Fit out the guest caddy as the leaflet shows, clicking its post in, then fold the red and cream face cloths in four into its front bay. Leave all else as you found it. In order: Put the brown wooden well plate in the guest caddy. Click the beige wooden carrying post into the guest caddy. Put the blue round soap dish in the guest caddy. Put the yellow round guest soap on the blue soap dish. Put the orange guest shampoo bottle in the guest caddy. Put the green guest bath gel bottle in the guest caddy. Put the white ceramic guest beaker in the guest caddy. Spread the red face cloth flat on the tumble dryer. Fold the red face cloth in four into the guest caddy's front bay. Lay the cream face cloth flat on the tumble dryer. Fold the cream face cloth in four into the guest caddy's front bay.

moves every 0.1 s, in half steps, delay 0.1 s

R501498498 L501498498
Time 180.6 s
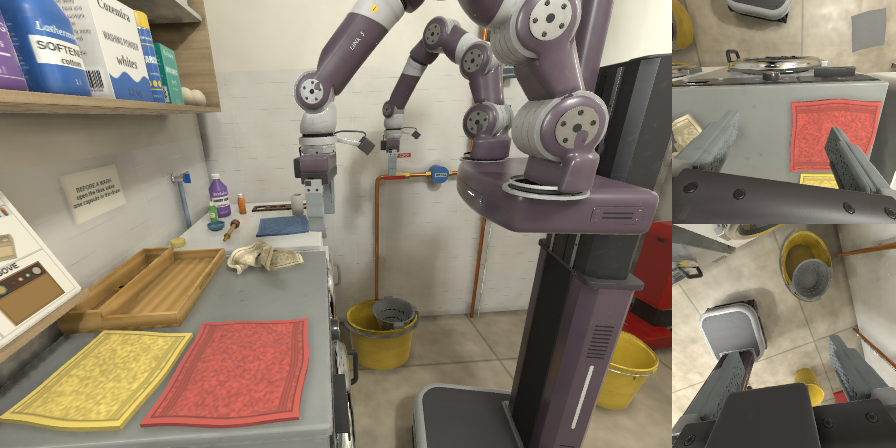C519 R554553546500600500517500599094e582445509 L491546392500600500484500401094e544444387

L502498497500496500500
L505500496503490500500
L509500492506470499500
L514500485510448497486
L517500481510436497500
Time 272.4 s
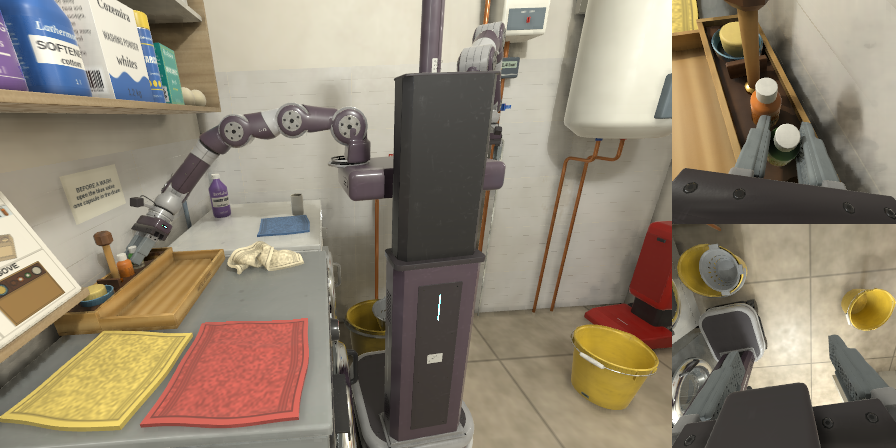C519 R652553567500600500599500514094e626445529 L354584435465565433411500546030e429505478

L503502500500500500510
L503498500500500500507
hold
L502492501
L507486508
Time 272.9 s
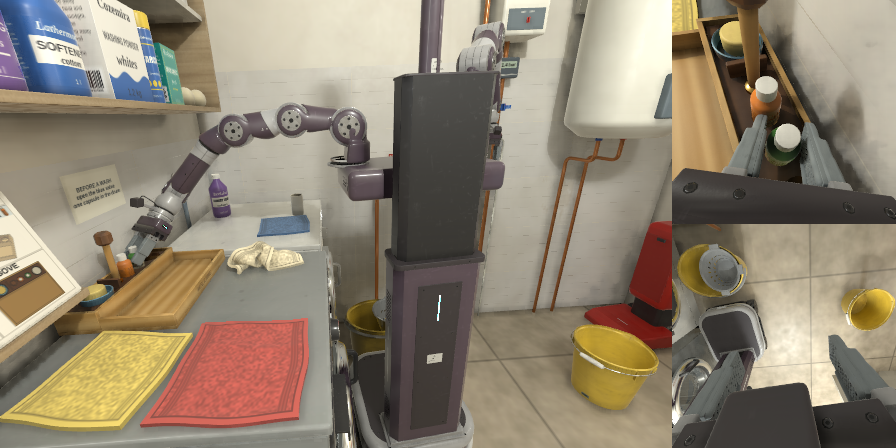C519 R652553567500600500599500514094e625445529 L354584435465565433411500546037e429504478

L513476520
L522462537
L534452554500504500500
L553456576501514498500
L568466592500524497510
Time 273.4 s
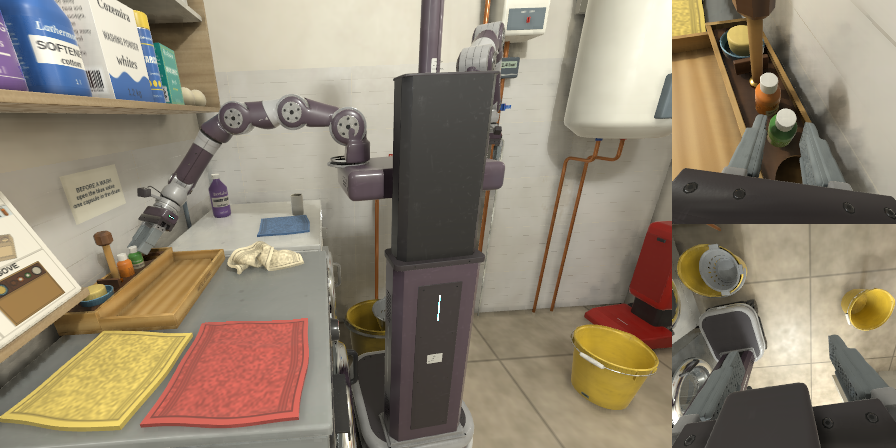C519 R652553567500600500599500514094e626445529 L359576444463565433413500549037e431489484

L578480599500528497500
Re500502500 L579490601501530496510e531436551
L579494598501530496500
L577496597502530497511
L577496597502530497500
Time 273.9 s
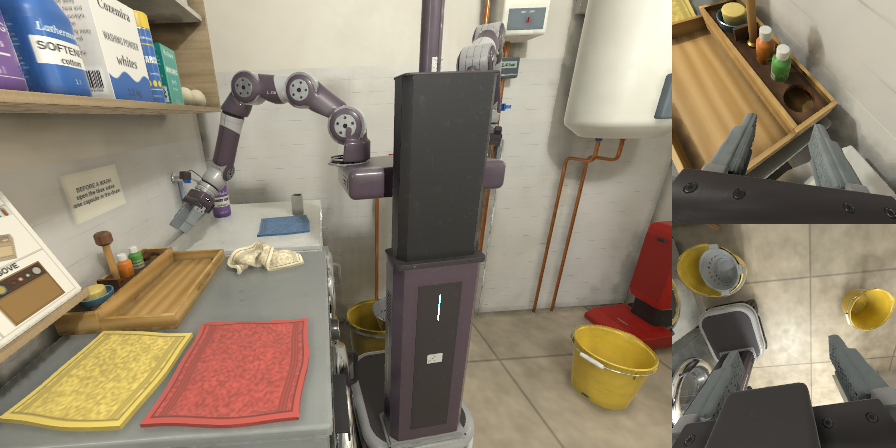C519 R652553567500600500599500514094e625445529 L378572470447565445428501570068e440473497

L580494599501530496509
L580494599501530496500
L579496601502530497500
L579496601501530498500
L581496602500532497500
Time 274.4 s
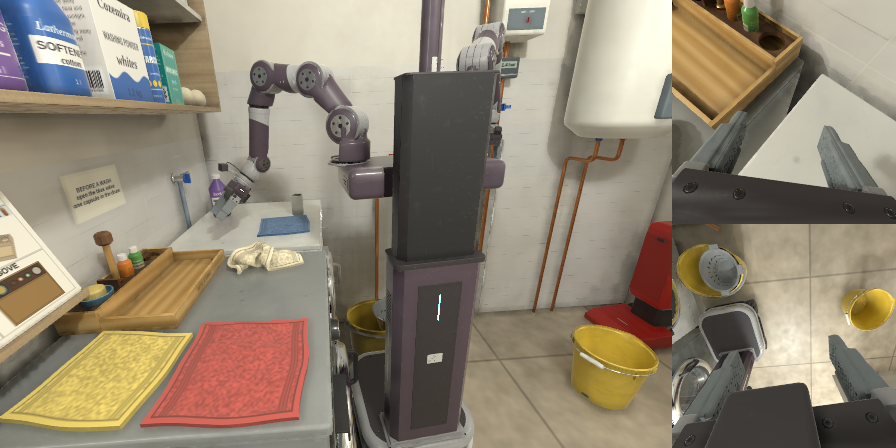C519 R652553567500600500599500514094e625445529 L398571497436567462450501587078e453466513

L578496599501532496500
L576494595502530497500
L577494597501530498500
L578496599501532498500
L578496602501532496500
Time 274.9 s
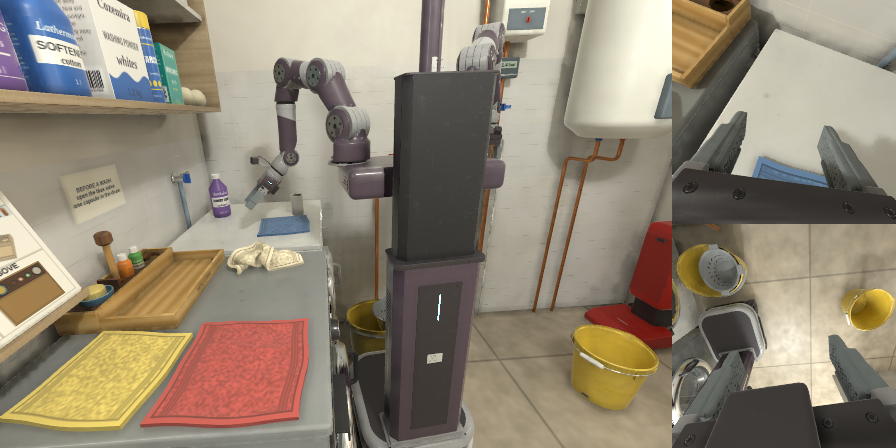C519 R652553567500600500599500514094e625445529 L418570523429568481476502597078e469463527

L579496601501532496500
L581494602502532497500
L579494601502532497500
L581494602502532497500
L581496602501532498500
